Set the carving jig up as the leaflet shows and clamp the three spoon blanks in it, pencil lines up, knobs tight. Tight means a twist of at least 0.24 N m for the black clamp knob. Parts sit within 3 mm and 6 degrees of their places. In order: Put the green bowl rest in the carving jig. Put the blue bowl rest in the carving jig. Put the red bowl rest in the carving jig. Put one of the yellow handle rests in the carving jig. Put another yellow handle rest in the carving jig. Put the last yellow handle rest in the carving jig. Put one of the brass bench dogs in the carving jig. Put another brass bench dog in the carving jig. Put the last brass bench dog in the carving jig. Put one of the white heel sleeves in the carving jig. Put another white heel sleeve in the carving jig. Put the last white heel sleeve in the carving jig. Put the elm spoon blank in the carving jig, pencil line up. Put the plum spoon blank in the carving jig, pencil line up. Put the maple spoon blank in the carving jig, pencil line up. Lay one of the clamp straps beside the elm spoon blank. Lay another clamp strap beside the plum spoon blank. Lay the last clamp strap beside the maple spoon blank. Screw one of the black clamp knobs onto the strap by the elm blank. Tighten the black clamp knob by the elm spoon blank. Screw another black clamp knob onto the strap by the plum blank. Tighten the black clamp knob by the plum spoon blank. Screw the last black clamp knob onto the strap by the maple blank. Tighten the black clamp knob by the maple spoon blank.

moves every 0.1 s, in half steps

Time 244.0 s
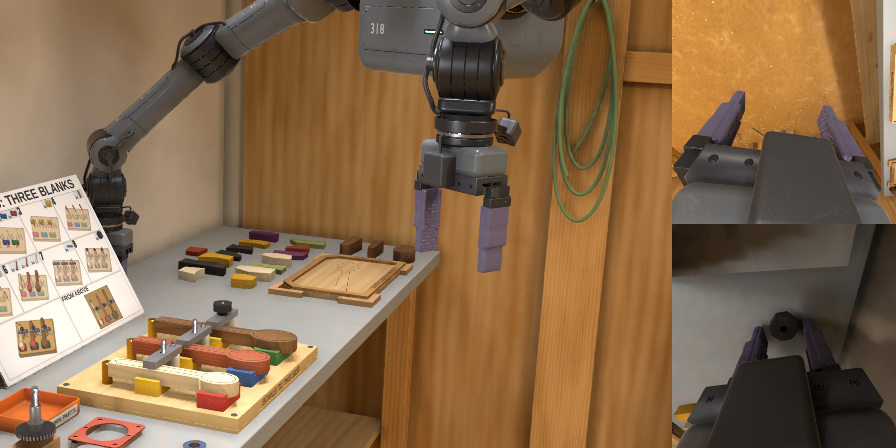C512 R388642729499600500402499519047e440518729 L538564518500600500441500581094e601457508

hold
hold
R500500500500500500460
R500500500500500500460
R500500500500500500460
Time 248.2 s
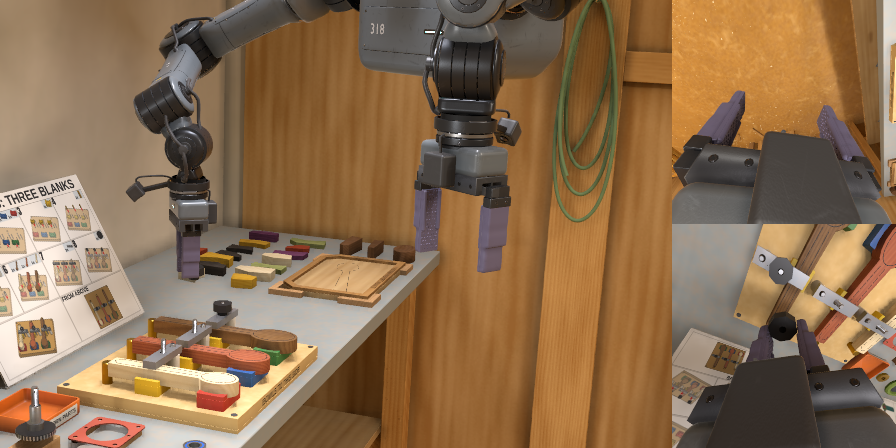C512 R442607646499600500537500407033e431516715 L538564518500600500441500581094e601457508

R513492433500462500500e466486424
R513496433500464498500e471484421
R513498435500464498500e476484422
R509506443500466500500e487494432
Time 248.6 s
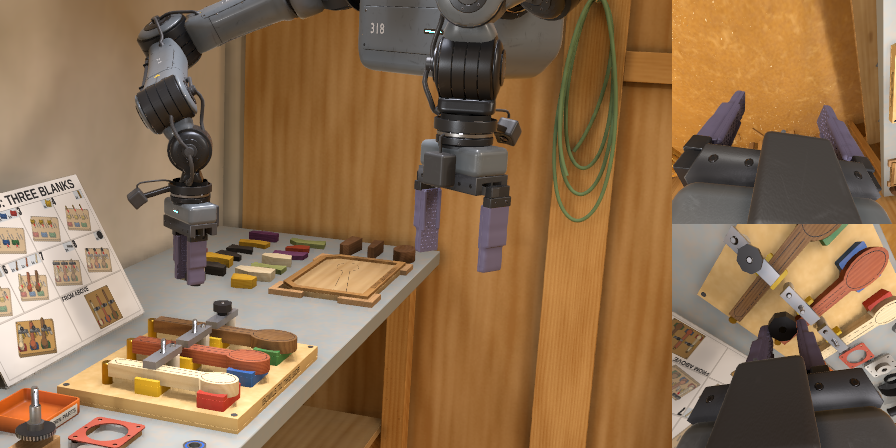C512 R445606631500600500562500421033e425513697 L538564518500600500441500581094e601457508

R509516453500470500500e496506446
R506520471500478500500
R503518486500486500500
hold
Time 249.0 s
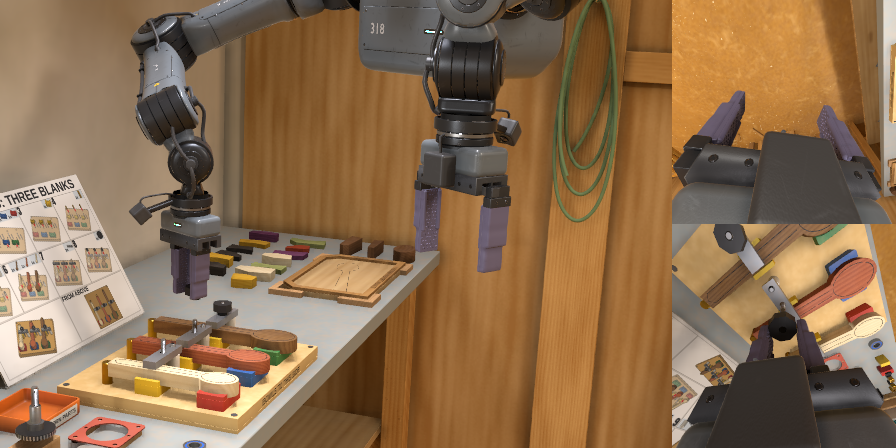C512 R446610624500600500575500434033e425515689 L538564518500600500441500581094e601457508

R500504500
hold
hold
R500512500
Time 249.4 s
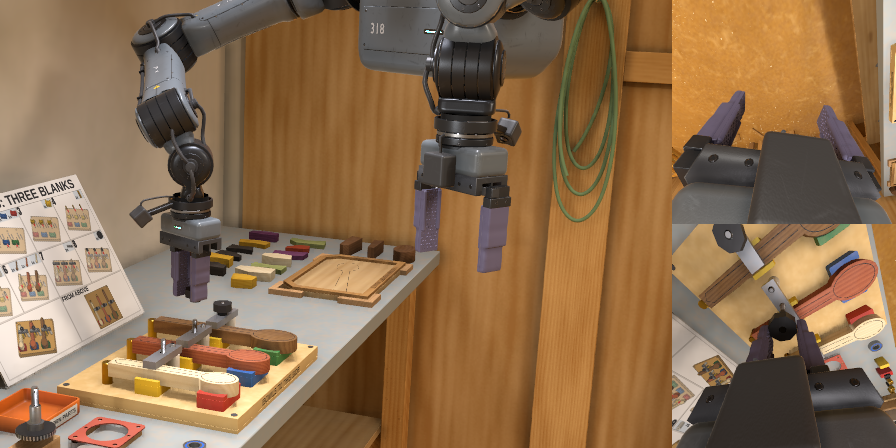C512 R446610624500600500575500434033e425515689 L538564518500600500441500581094e601457508

R500524500
R500530498
R498528498
R500522500
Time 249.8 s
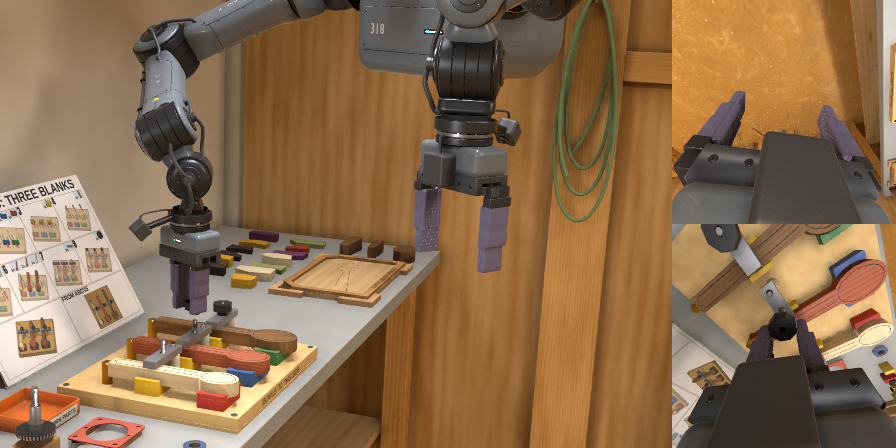C512 R446616624500600500575500434033e426518688 L538564518500600500441500581094e601457508

R500516502
R500512500
R500512500
R500514500
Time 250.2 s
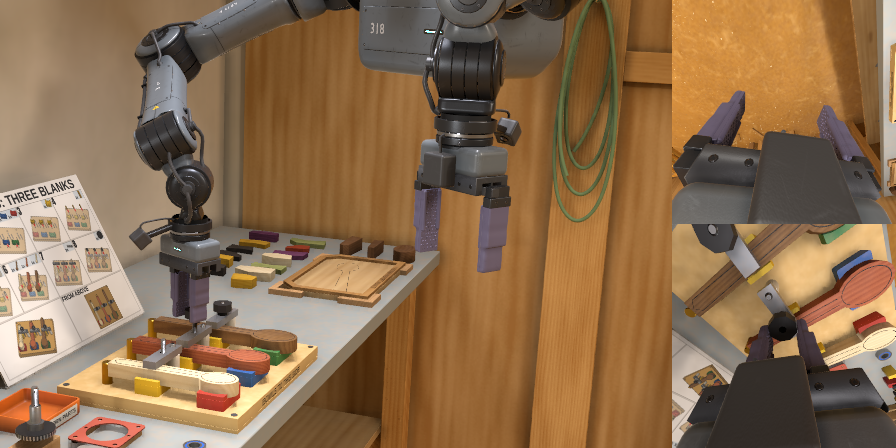C512 R446619624500600500575500434033e427519688 L538564518500600500441500581094e601457508

R500514500
R500514500
R500512500
R500508500
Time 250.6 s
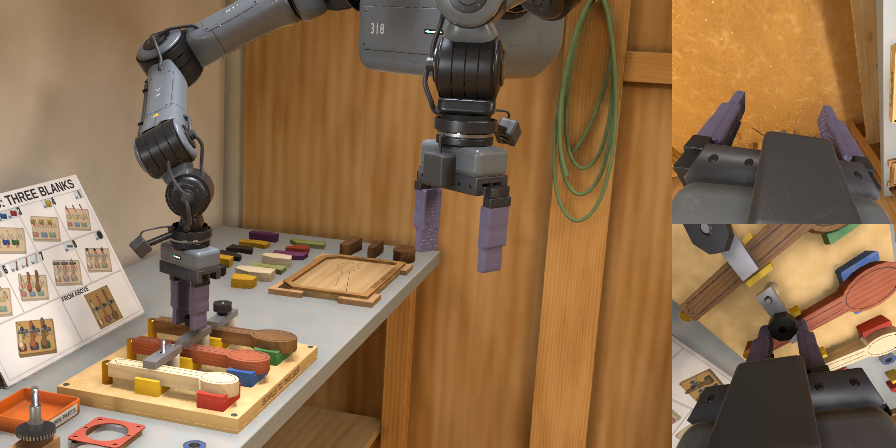C512 R446622624500600500575500434033e427520687 L538564518500600500441500581094e601457508

hold
hold
R500504500498500502514
R500504500498500502509
R500504500500500500500
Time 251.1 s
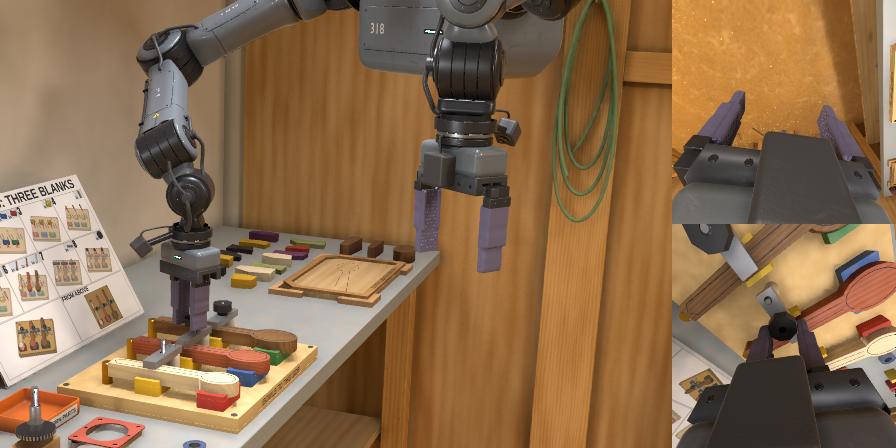C512 R446622624499600500575500434039e427520688 L538564518500600500441500581094e601457508

hold
R502498500
R505496505
R508498510
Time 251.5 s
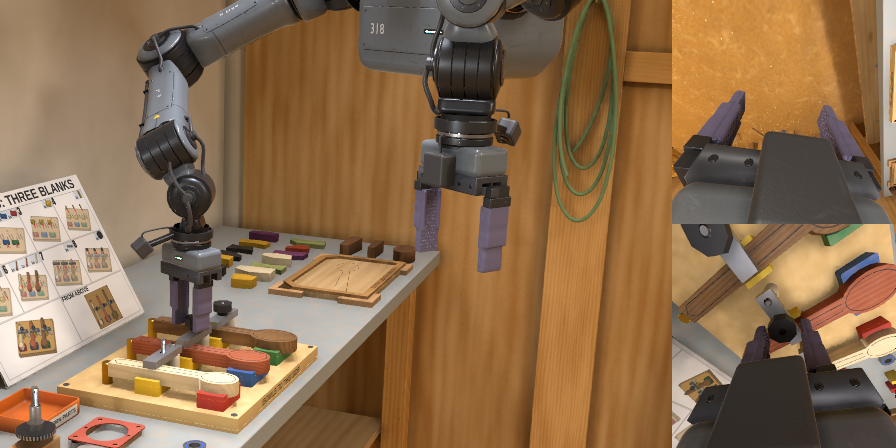C512 R447623624500600500575500434042e427521688 L538564518500600500441500581094e601457508

R508498510500502500500
R505498507500478500500
R502500502500436500500
R500500500500406500500
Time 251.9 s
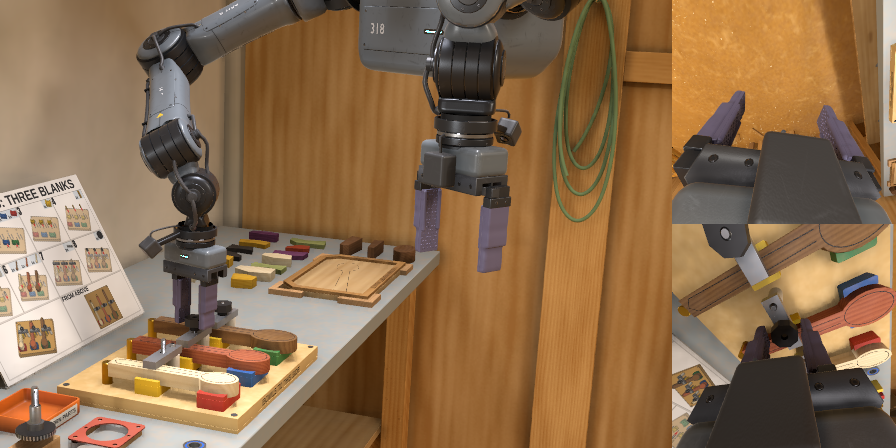C512 R448622626500600500588500452042e427519689 L538564518500600500441500581094e601457508

R500500500500398500500
R500500500500398500500
R500500500500398500500
R500500500500396500500e488474479
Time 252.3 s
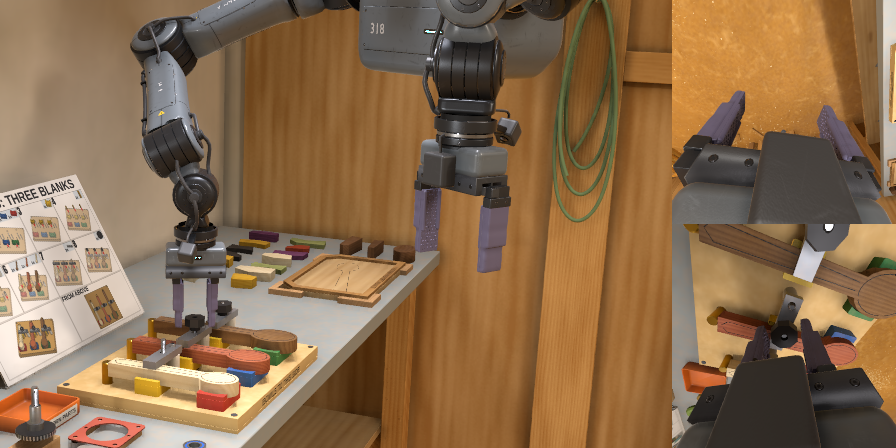C512 R448622626500600500596501527042e425515686 L538564518500600500441500581094e601457508

R500500500500396500500
R500500500500422500500
R500500500500464500500
R500500500500490500500
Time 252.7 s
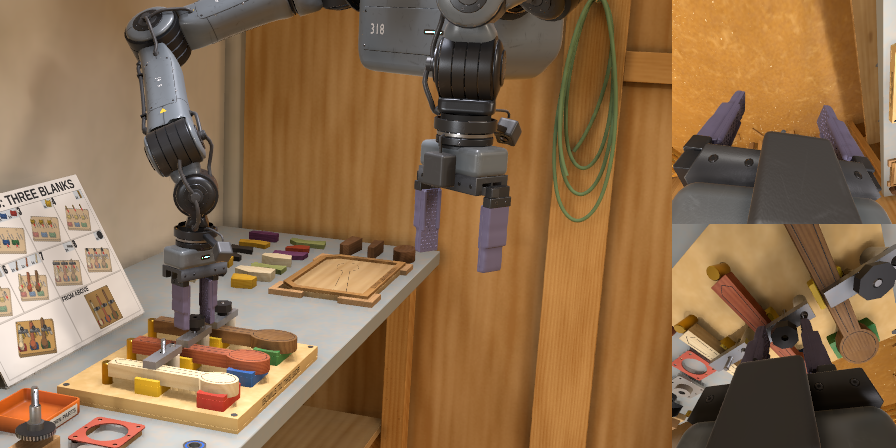C512 R448622626499600500567501574042e423511682 L538564518500600500441500581094e601457508

hold
R500500500500500500460
R500500500500502500460
R500500500500502500460
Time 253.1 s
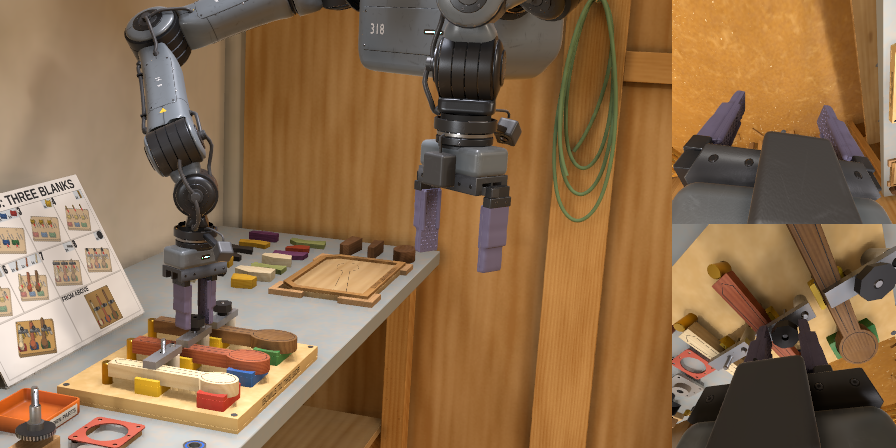C512 R448622626499600500567501574033e423511682 L538564518500600500441500581094e601457508

R500500500500500500464
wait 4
R500500500500500500500
hold
hold
R500500500500542500500
R500500500500586500500
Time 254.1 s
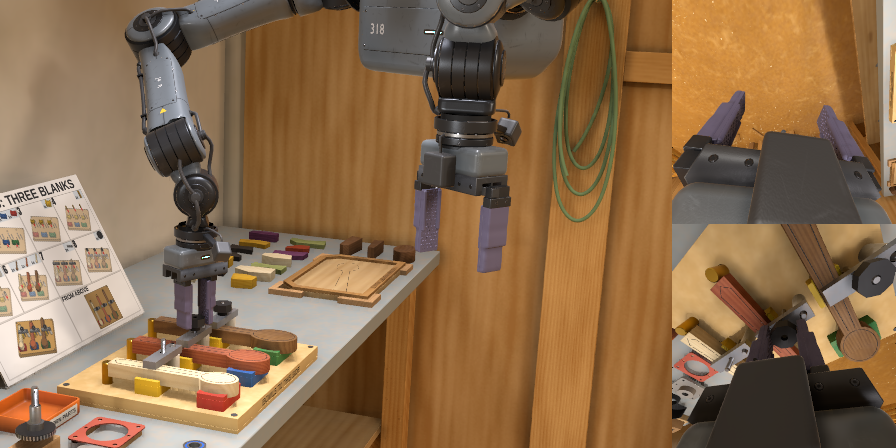C512 R448622626499600500576501565033e423512683 L538564518500600500441500581094e601457508

R500500500500602500500
R500500500500602500500
R500500500500602500500
R500500500500602500500
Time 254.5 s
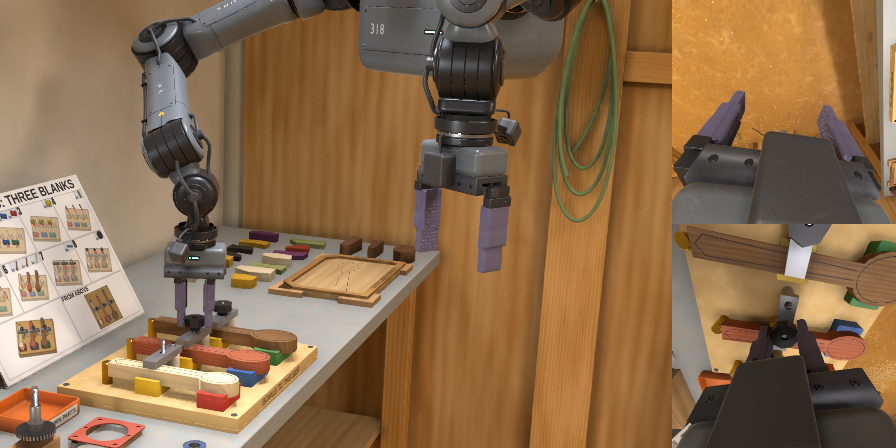C512 R448622626499600500600501494033e426517687 L538564518500600500441500581094e601457508

R500500500500602500500
R500500500500602500500e508514512
R500500500498602500500
R500500500500602500500
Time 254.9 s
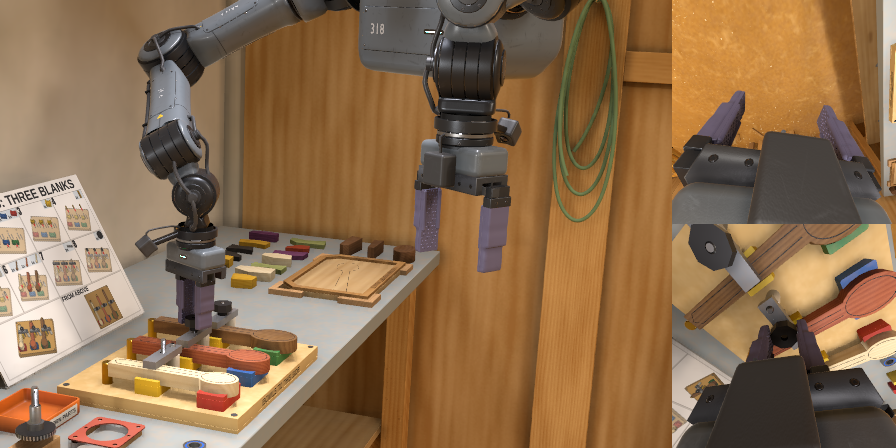C512 R448623626500600500567500426033e428521690 L538564518500600500441500581094e601457508

R500500500500602500500
R500500498498602500500
R500500498500602500500
R500500500500602500500
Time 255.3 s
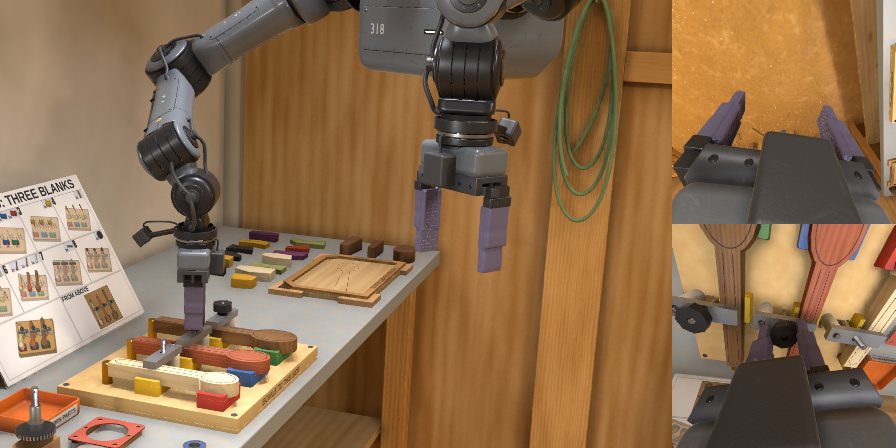C512 R448623626500600500495500400033e431526692 L538564518500600500441500581094e601457508

R500500500498602500500
R500500500500602500500
R500500498500602500500e509512506
R500500498500602502500
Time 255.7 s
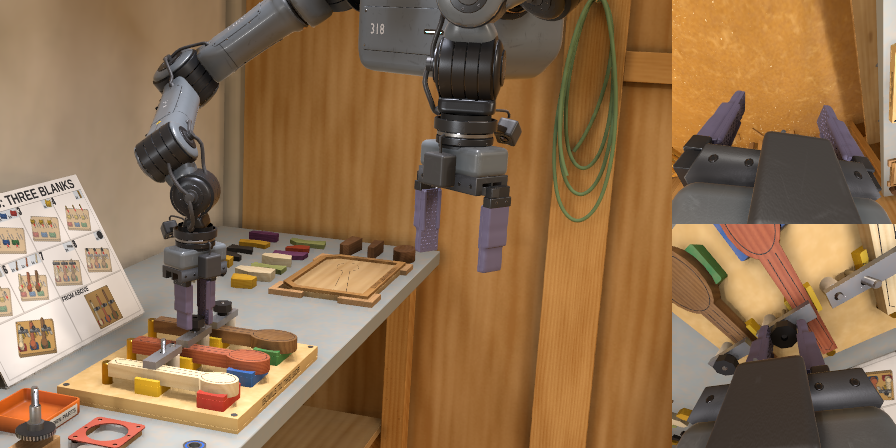C512 R448623626500600500426500432033e434529694 L538564518500600500441500581094e601457508

R500500498500602502500
R500500500498602500500
R500500500498602500500
R500500498500602502500e502502500
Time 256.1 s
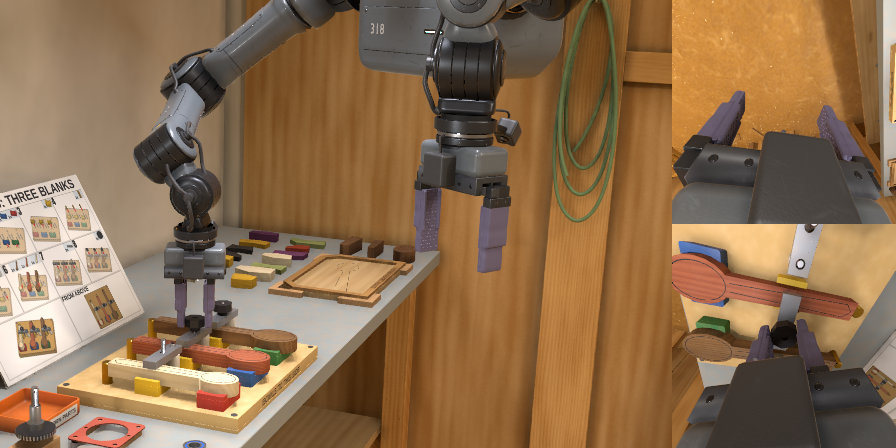C512 R448623626500600500400500503033e437533696 L538564518500600500441500581094e601457508

R500500498500602500500
R500500498500602500500e498500500
R500500500500602500500e496498499
R500500500500594500514
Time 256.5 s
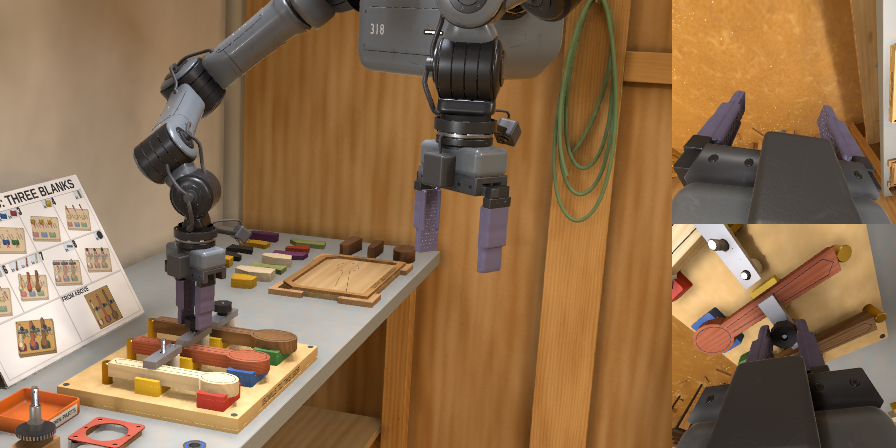C512 R448623626500600500431500572033e437533696 L538564518500600500441500581094e601457508

R500500500500558500507
R500500500500520500500
hold
R500500500
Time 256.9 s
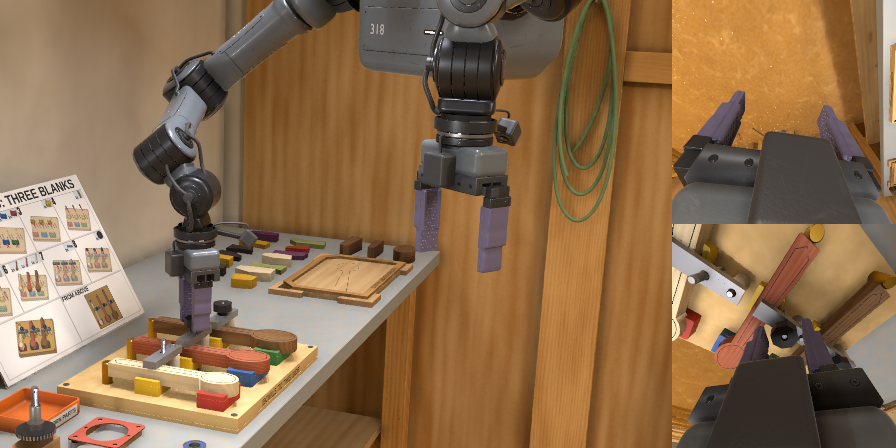C512 R448623626500600500452500588044e438534696 L538564518500600500441500581094e601457508

hold
hold
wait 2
R500500500500456500500
R500500500500412500500
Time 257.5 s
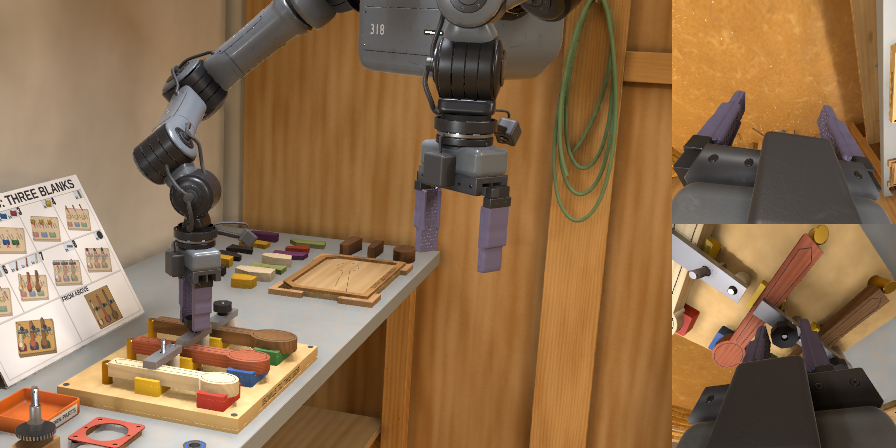C512 R448623626500600500441500580040e437534696 L538564518500600500441500581094e601457508

R498498500500398500500
R500500500500396500500e481476492
R500500500500396500500
R500500500500396500500
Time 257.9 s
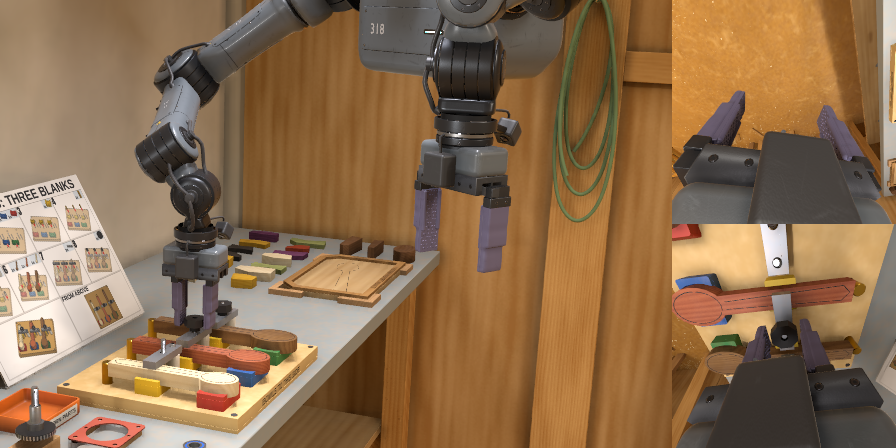C512 R448623626500600500401500515040e433529694 L538564518500600500441500581094e601457508

R500500500500396500500
R500500500500396500500
R500498500500396500500
R500500500500396500500e484478487
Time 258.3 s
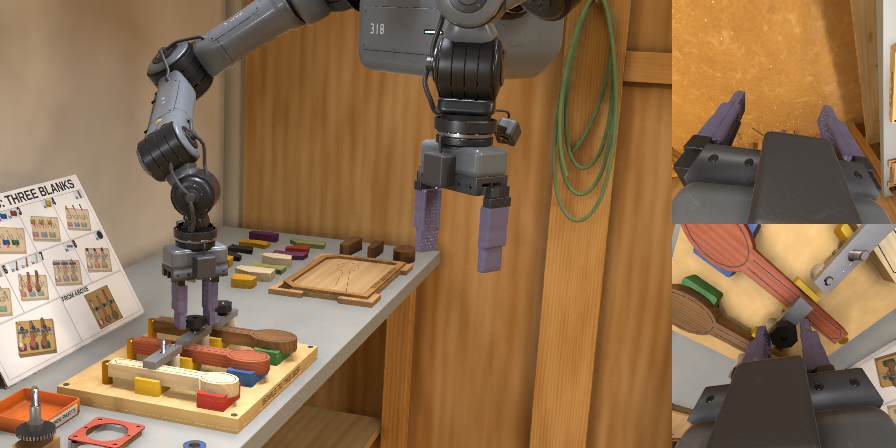C512 R448623626500600500420500440040e431526692 L538564518500600500441500581094e601457508

R500500498500396500500
R500498498500396500500
R502500500500396500500
R500500502500396500500
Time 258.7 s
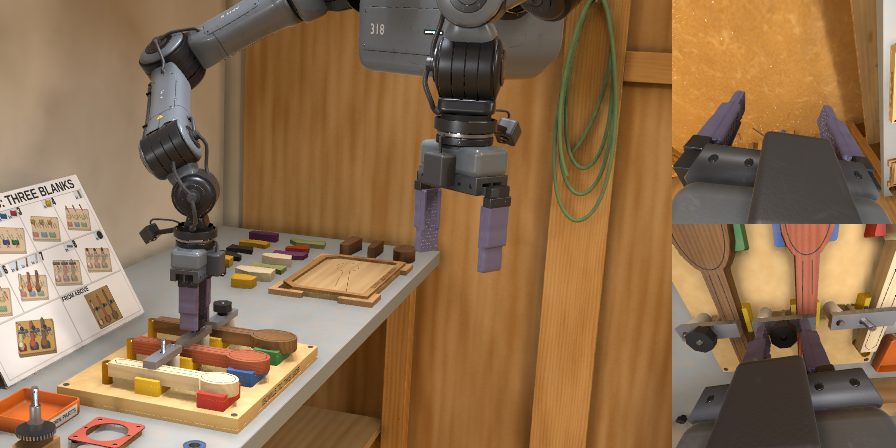C512 R448623626500600500487500401040e428521690 L538564518500600500441500581094e601457508

R500500500500396500500
R498500500500396500500e487476483
R500500500500396500500
R500498500500396500500
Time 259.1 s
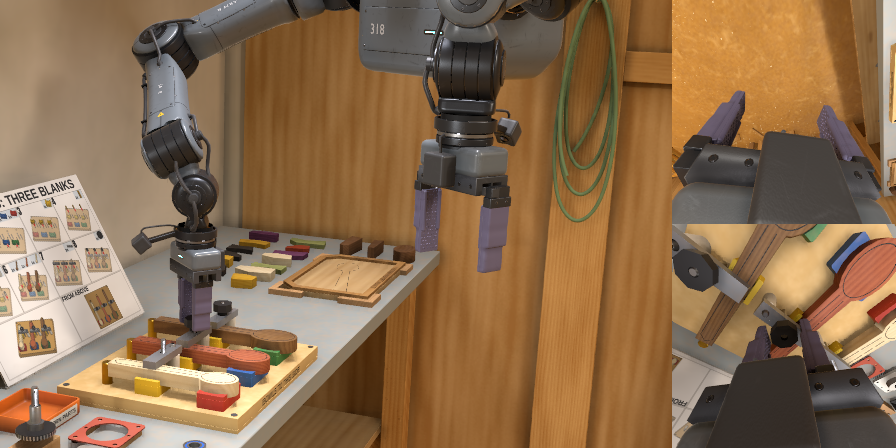C512 R448623626500600500562500421040e425517686 L538564518500600500441500581094e601457508

R500500500500398500500
R500500500500398500500
R500500500500396500500e490474478
R500500500500396500500
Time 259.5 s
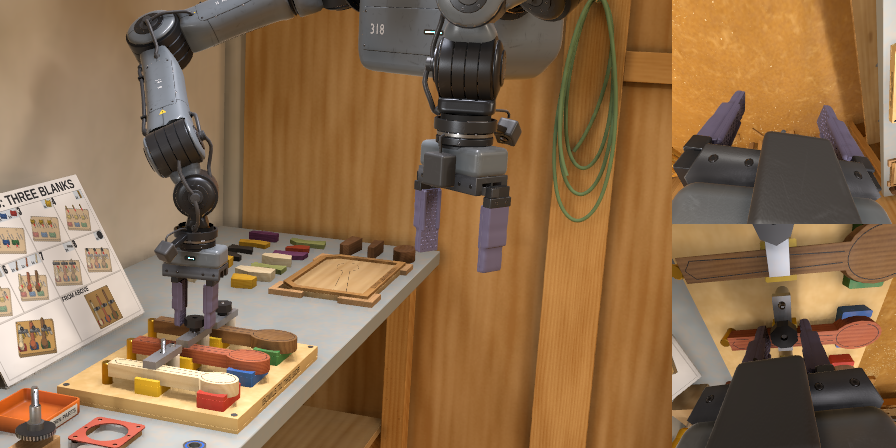C512 R448623626500600500599500488040e423512683 L538564518500600500441500581094e601457508

R500500500500396500500
R502500500500396500500
R500498500500396500500
R498498500500396500500
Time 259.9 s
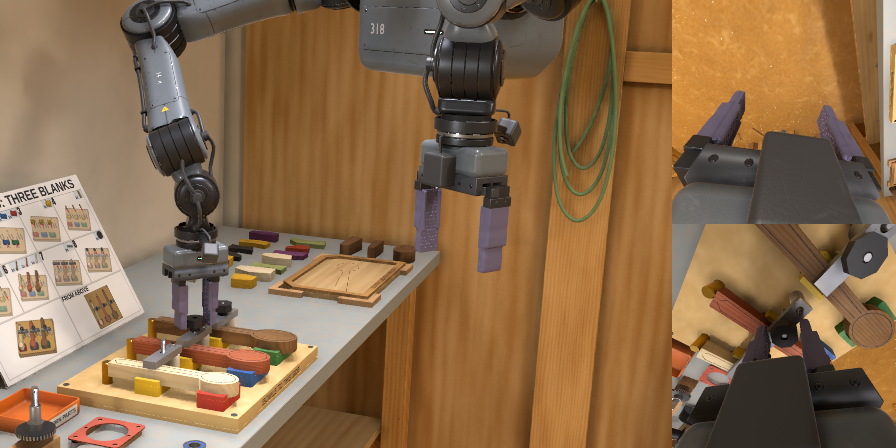C512 R448623626499600500578501563040e422507678 L538564518500600500441500581094e601457508

R500500500500396500500
R500500500502404500500e496472469
R500500500502440500500
R498500500500478500500
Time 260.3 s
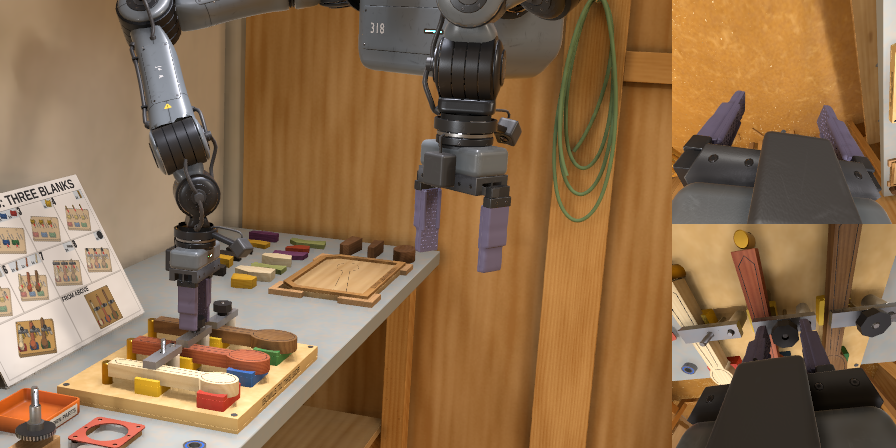C512 R448622626499600500524500597040e421502673 L538564518500600500441500581094e601457508

hold
R500500500500502500460
hold
hold
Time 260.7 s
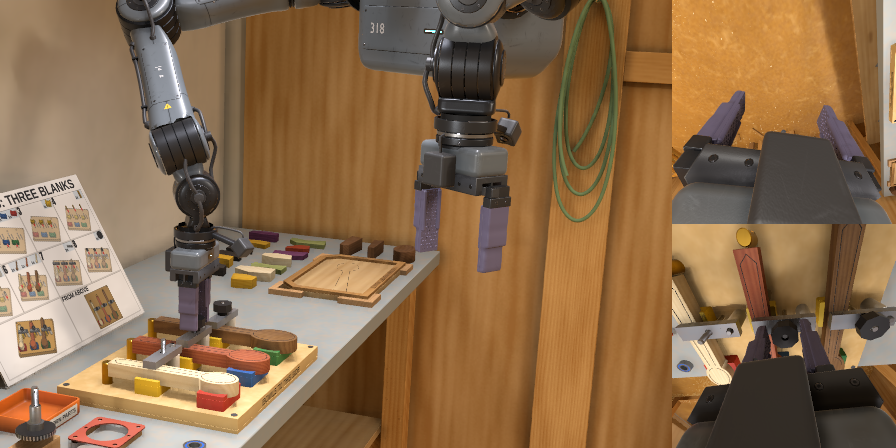C512 R448623626499600500523500597040e421502673 L538564518500600500441500581094e601457508

hold
hold
hold
hold
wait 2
